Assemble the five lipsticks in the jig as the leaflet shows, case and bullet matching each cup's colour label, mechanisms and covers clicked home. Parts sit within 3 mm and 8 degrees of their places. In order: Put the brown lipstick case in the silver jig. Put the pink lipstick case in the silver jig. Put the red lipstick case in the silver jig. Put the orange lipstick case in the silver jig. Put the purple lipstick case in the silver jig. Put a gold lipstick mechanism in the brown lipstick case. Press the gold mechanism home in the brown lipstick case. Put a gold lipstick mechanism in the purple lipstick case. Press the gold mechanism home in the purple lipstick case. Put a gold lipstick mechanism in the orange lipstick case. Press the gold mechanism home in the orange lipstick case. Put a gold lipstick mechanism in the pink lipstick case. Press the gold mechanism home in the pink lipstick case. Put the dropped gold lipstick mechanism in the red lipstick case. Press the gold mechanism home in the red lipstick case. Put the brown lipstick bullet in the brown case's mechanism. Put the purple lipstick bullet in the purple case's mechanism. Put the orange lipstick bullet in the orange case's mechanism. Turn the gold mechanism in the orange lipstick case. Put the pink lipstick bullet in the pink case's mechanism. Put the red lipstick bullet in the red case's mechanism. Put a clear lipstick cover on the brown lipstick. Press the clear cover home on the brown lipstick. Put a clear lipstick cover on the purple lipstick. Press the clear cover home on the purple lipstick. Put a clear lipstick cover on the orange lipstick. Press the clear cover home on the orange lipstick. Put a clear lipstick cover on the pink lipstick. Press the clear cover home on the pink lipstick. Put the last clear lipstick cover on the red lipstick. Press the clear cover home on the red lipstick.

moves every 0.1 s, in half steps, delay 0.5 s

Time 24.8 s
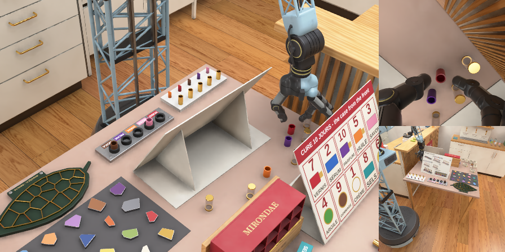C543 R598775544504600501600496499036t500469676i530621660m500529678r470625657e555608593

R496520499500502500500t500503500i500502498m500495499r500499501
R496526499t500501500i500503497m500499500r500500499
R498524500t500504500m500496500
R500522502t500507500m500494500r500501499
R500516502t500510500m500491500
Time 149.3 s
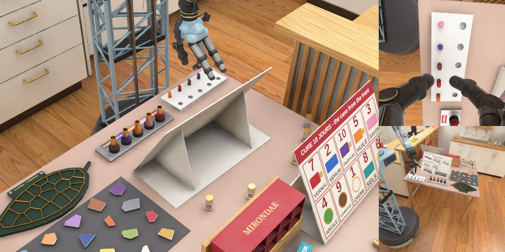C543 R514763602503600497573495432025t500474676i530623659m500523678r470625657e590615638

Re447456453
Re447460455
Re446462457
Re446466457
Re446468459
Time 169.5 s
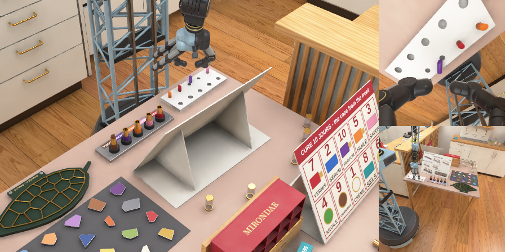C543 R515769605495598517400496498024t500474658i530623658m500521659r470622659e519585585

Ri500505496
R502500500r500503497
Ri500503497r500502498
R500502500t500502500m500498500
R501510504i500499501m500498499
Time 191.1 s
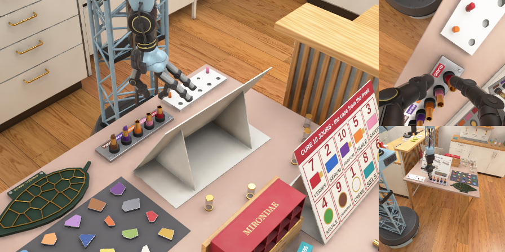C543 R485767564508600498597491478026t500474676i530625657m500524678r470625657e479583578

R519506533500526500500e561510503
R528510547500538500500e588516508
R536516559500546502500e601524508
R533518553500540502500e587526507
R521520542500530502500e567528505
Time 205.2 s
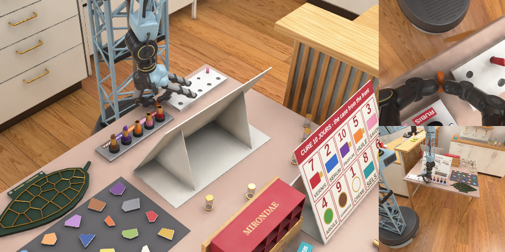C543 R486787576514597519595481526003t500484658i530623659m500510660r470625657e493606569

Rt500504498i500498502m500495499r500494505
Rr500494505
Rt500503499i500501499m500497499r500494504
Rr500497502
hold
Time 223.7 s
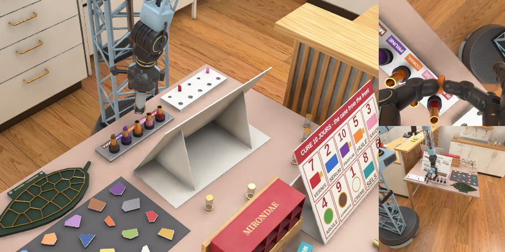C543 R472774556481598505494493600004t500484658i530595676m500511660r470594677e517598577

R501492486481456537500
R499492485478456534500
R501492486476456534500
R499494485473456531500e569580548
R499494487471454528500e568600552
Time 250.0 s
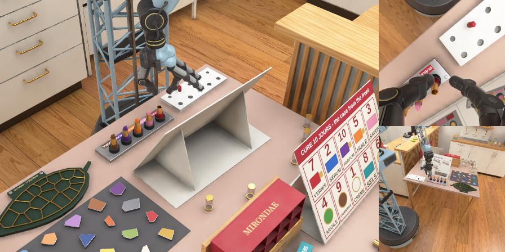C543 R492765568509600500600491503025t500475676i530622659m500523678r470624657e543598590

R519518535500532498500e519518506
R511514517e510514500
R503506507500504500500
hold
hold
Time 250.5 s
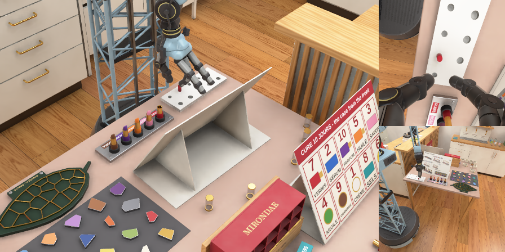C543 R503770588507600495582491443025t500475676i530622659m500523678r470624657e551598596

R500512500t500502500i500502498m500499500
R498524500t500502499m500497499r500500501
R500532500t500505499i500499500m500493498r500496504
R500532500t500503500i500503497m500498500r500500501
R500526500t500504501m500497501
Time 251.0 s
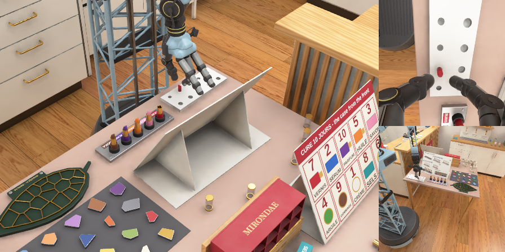C543 R505773592506600494572491432025t500475676i530622659m500523678r470624657e554601597

R500518500t500503500m500498501r500502498
R500510500t500504500m500496500
Rt500505500m500495500
Rt500502499i500504497m500497499r500501499
Rt500504498i500501499m500493497r500499501
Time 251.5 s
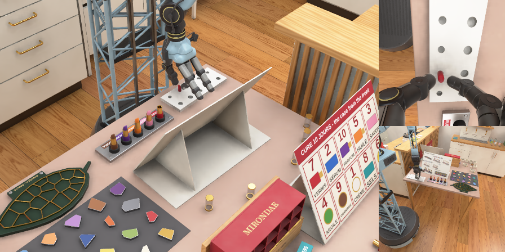C543 R505779592506600494573491432017t500478675i530619662m500519677r470623659e555607595

R500498498t500507497i500496503m500489495r500495504
R500482500i500492506m500490496r500492506
R498466498500498500500i500492506m500491497r500491507
R496462491500490498500i500492506r500492506
R492468482500476500500i500492505r500492505e485466503
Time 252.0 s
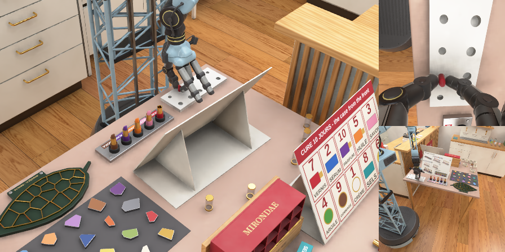C543 R505781593506600494573491432010t500482676i530621660m500515678r470622659e556610595

R486474462502456500500i500492505r500494504e484478498
R479478446502438500500i500492505r500495503e485488495
R473480437500426500500i500492505r500494503
R472480432500422500500i500492505r500496502
R474478433500422500500i500494503r500496502
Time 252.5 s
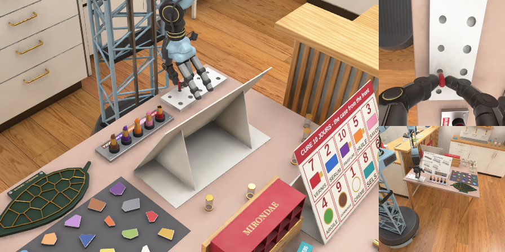C543 R505776592507600494574491434007t500483675i530613666m500514677r470612667e554604595

R472476432500422500500i500497501r500495502e490500492
R472474432498422500500e495504495
R475474431498422500500i500498501r500496502
R476478433500424500500i500497501r500496502
R475482437500430502500
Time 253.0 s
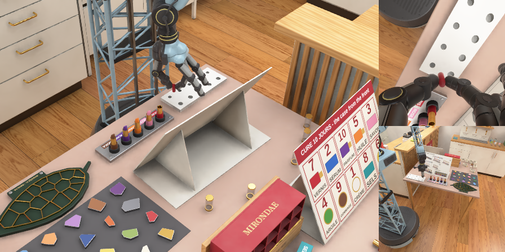C543 R500770579509600499598491482007t500483675i530601674m500514677r470602673e550601594

R480492450500446502500
R487500466498464500500
R493504484498482500500
hold
hold
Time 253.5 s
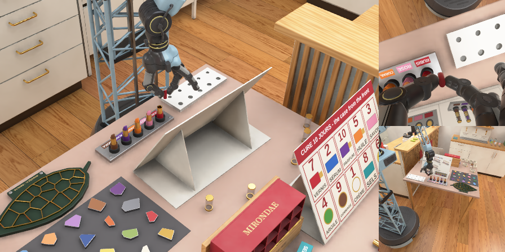C543 R493764562508600505586490550007t500483675i530596676m500514677r470597676e547601592

hold
hold
R500506500
R500512500
R500516500
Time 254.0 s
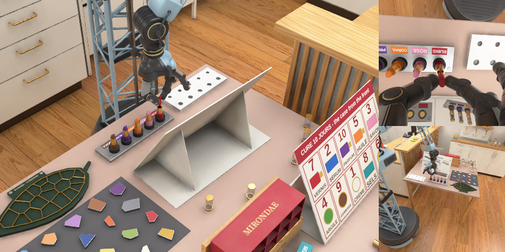C543 R489763554506600507568491573007t500483675i530595676m500514677r470595677e545603589

R498518500
R500520500
R500522502
R500522502
R498518500
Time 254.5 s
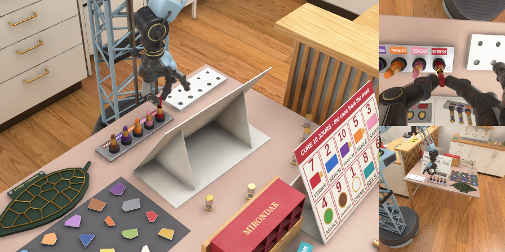C543 R490764554506600506568491573007t500483675i530595676m500514677r470595677e545604589

R500510498
R500504500
hold
hold
R500500500502498500500t500504499m500493498
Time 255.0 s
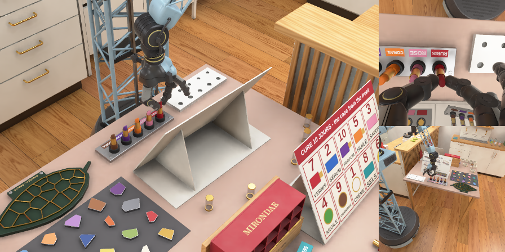C543 R489770554506600506568491573007t500483675i530595676m500514677r470595677e545608587

R502498500t500501499m500498499
R502498500t500499500m500501500
hold
R498500500498502500500t500499500m500501500
Rt500499500
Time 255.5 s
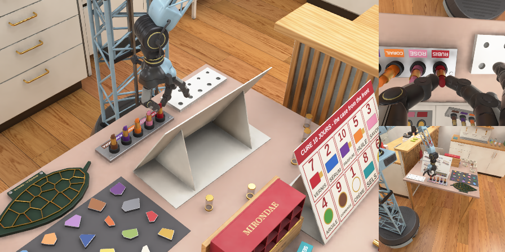C543 R489770554506600506568491573007t500484675i530595676m500514677r470595677e545609587

R500500500500500500500t500497500m500502500
Rm500502500
Ri500502499m500502500r500502499
Rt500498500i500515492m500502500r500516491
R500496500t500498500i500517491m500503500r500520488
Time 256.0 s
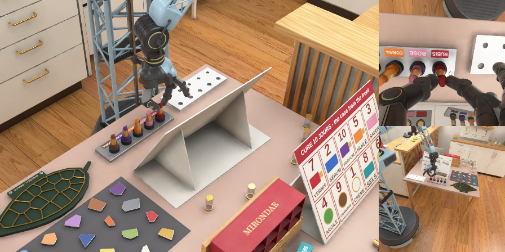C543 R489770554506600507568491573010t500482675i530595676m500516677r470595677e545609587

R502482500t500494501i500516490m500506501r500520488
R508468502500502500500t500491501i500515489m500509501r500514490
R533464507500508500500i500513490r500510492
R567470513500514500500t500494500i500509493m500505500r500505495
R604476519500518500500i500505496r500503497
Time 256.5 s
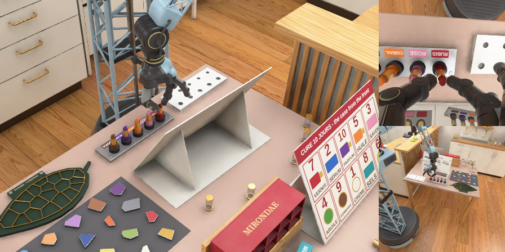C543 R489770554506600507568491573016t500479675i530598674m500518677r470598675e545609587

R625480528500522500500i500503498
R636484535500524500500m500501500
R635488537500524500500
R635490537500524500500e570484588
R637492539500524500500e566488589
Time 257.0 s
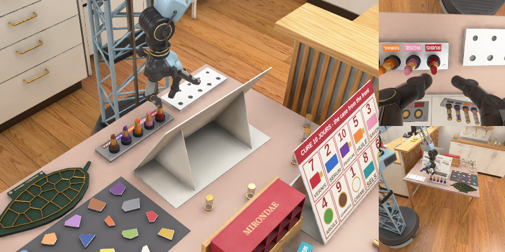C543 R496764555507600506571491569033t500471676i530622659m500527678r470618663e549602592

R637494539500524500500
R636496535500524500500
R636496526500524500500
R637500519500524500500
R637504502500520500500
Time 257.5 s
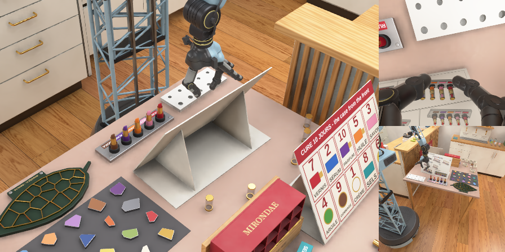C543 R529760563507600504584492553036t500469676i530625657m500529678r470616665e566596613

R631510482500514500500
R617518453500502500500
R603528427500488500500
R586532400500472500500
R573532385498460498500
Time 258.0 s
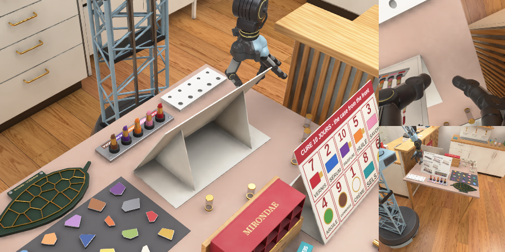C543 R565759571507600502594493533036t500469676i530625657m500529678r470616665e581596634

R564528381498452498500
R558526388498450498500
R544524414498458498500
R527522443498470498500
R512512472
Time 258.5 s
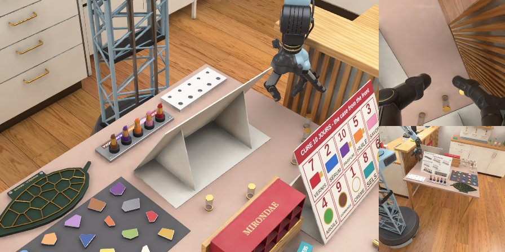C543 R594764557505600503593494536036t500469676i530625657m500529678r470616665e589612637

hold
R500500498498500498500
hold
Rt500501500m500498500r500509492
R498510500m500497499
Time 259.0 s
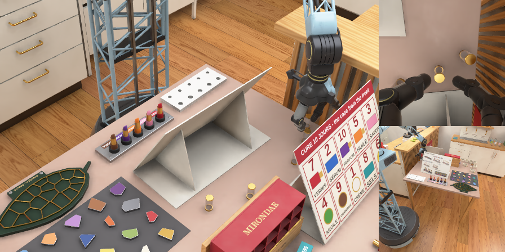C543 R607771534503600505574494567036t500469676i530625657m500529678r470616665e585632622

R500522502t500504499i500497502m500493498r500506495
R500532502t500502500i500500499m500497500r500506495
R500530500t500505501i500501499m500497501
R500524500t500508501m500498501
R500518500t500506500m500496500
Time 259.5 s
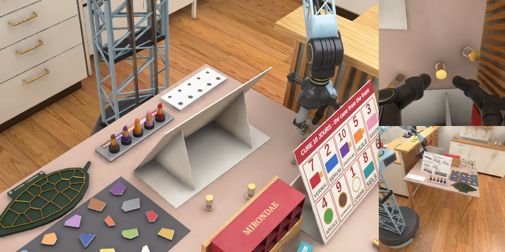C543 R608771532504600504572494569036t500469676i530625657m500528678r470616664e584633620

Rt500506500m500495500
R500502500t500504500m500495500
Rt500502499m500498499
Rt500504498i500497503m500494497r500498501
R500498502t500507497i500493506m500490496r500494505
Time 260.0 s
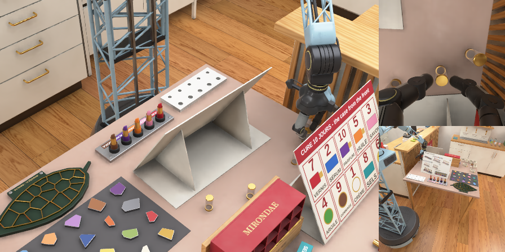C543 R608778533504600504572494569026t500474676i530625656m500523678r470624658e584638619

R493486511500504500500i500493506m500489496r500493506
R486472526500510500500t500507497i500492506r500492506
R469460555500524500500t500507498i500492506r500492506
R454456584500534500500i500492506r500492506
R442454604500540500500i500492505r500492505e516398567
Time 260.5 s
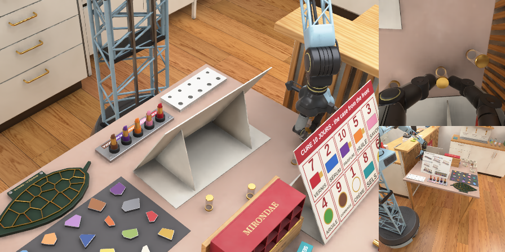C543 R608779533504600504572494569019t500478676i530625657m500520678r470624658e584639619

R432452610500540500500i500492505r500492505
R423452606500536502500i500492505r500492505
R415452596502528502500i500492505r500492504
R401456576502518502500
R386458552502510502500
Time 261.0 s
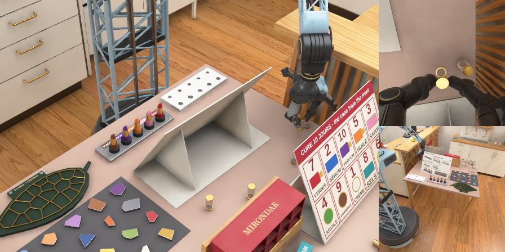C543 R602772543506600503582494557017t500479675i530613667m500520677r470613667e587626627

R372466522i500499500r500495502
R367472499
R365480482504496501500i500499500
R365482470i500497501
R366488460502496502500
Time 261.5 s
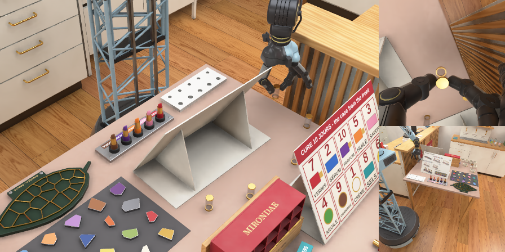C543 R582760568507600500594494532017t500479676i530601674m500520677r470600674e586601640

R369490454500496502500i500496501
R372494449
R373496443
R377502437
R378504432502504502500
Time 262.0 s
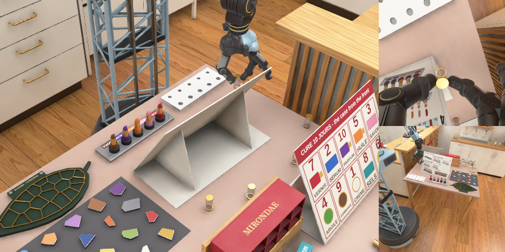C543 R549753568507600501594493532017t500479676i530598675m500520677r470595676e574590628

R380506430502506502500
R383506427500506500500
R383508427498506500500
R384508425498508500500
R386506425498508502500
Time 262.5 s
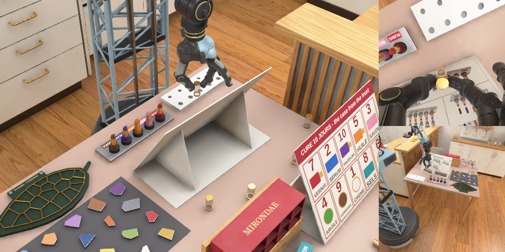C543 R516751555506600501594494534017t500479676i530594676m500520677r470595676e560591608

R386504425498506502500
R387504429498506500500
R394504435500506500500
R419508451
R448510468
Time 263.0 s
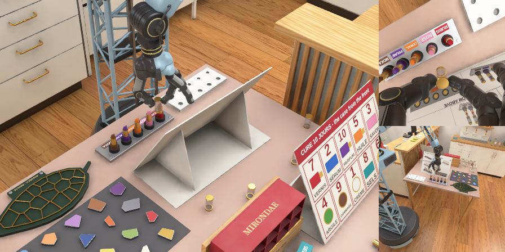C543 R486753536506600502596494529017t500479676i530594676m500520677r470595676e542601588

R475506484
hold
hold
hold
hold
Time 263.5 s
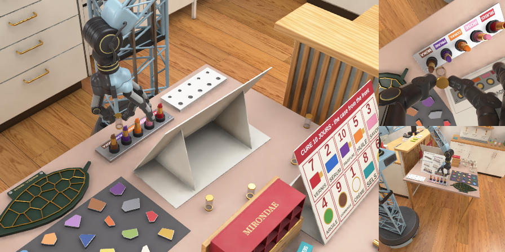C543 R459755519506600502597494524017t500479676i530594676m500520677r470595676e524612575

hold
R498506498
R498512498
R498518498
R500518500
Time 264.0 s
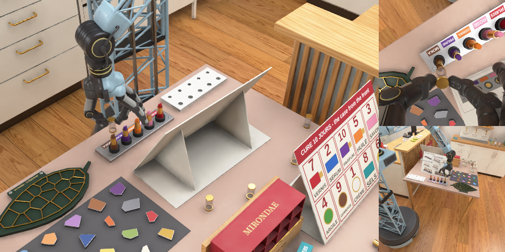C543 R456756517506600502597494524017t500479676i530594676m500520677r470595676e521613573

R500520500
R502522500
R500522500
R500522500
R500522500
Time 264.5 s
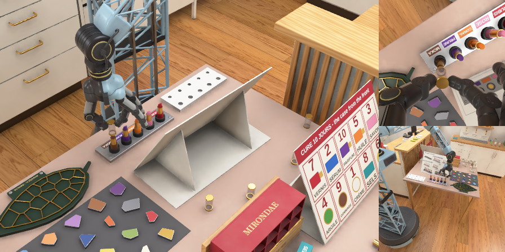C543 R455758517506600502597494524017t500479676i530594676m500520677r470595676e521615573

R500524500
R500522500
R500518502
hold
R500502500
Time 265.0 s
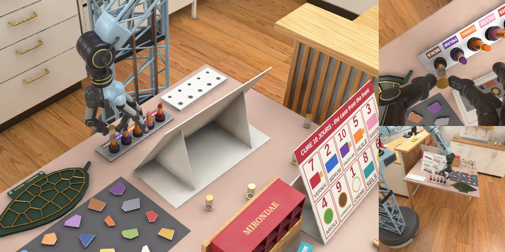C543 R455764517506600502597494524017t500479676i530594676m500520677r470595676e520619571

hold
hold
Rt500505498m500492497
R500498500500498500500t500502499m500497499
Rt500499500m500501500
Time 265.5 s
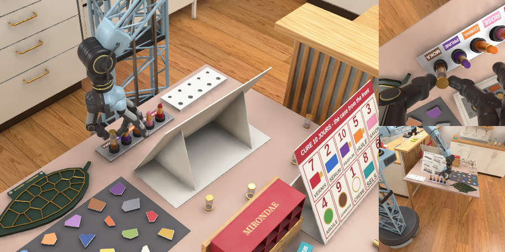C543 R455768517506600502597494524017t500479676i530594676m500520677r470595676e519622570

hold
hold
hold
Rt500497500i500502499m500502500r500502499
Rt500495500m500503500
Rm500503500
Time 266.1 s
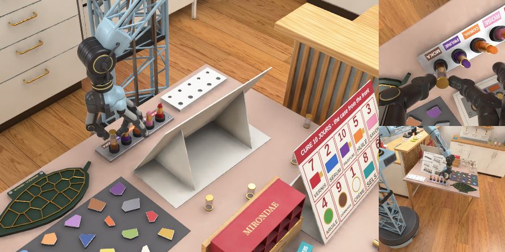C543 R455768517506600502597494525019t500478676i530594676m500521678r470595676e519622570

Ri500512494r500512494
R500496500i500516491r500517490
R500482500i500521488r500516490
R502466502i500517489r500515489
R509462504i500512491r500511492
R519468506i500506495r500508494
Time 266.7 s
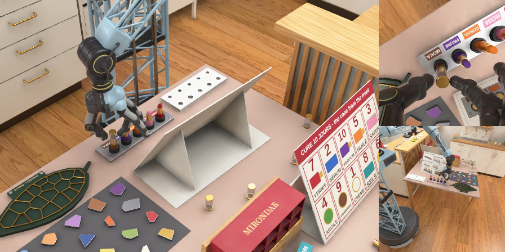C543 R455768517506600502597494525027t500474676i530596675m500524678r470597675e519622570

R531480507i500504497r500505496
R535492510i500504496r500504497
R524506510i500502498
R514514503i500502498
R502520500i500504497
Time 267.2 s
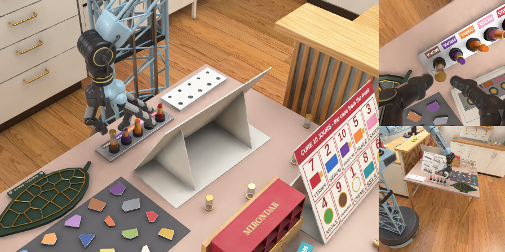C543 R456762517506600501597494525028t500473676i530621660m500525678r470620660e521618572

R500518500
R502516502i500502498
hold
Rt500496502
hold
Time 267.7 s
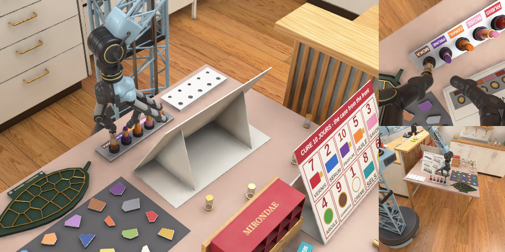C543 R462762519506600501597494525028t500473675i530622659m500525678r470625657e525616574

R502508500t500492503m500503501
R502492500t500490503m500504500
R508470500t500489503
R531446497500494498500m500502500
R561428495500490498500t500500499
R590422492500484498500t500503499
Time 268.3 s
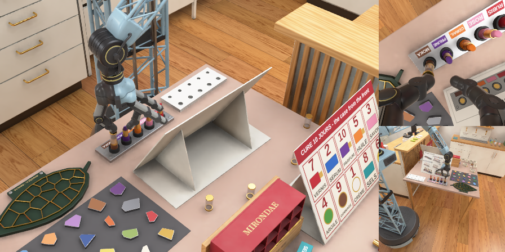C543 R462763519504600501597495525026t500476674i530625657m500525678r470625657e526617574

R607420489500482500500
R614418487500480500500
R617418490502480500500
R616420487502480500500
R616422485500480500500
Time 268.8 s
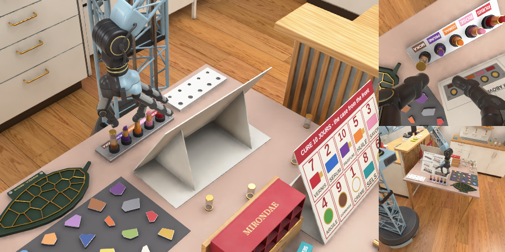C543 R468753518506600501596494528040t500465677i530625657m500528678r470625657e530610578

R618424486500482498500
R618426484502482498500
R623436481502482500500
R628450478500484500500
R634472479500484500500
